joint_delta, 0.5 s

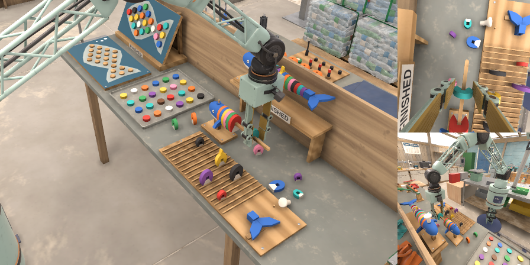R joints 41 55 75 -1 50 79, 735 -624 105, -1 0 -100, -87 50 1, 50. Torso joints 187. Base. Camera -346 -917 1027, 70 33 -63, 43 -90 0

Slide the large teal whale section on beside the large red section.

R456491523506488540489 B500500500
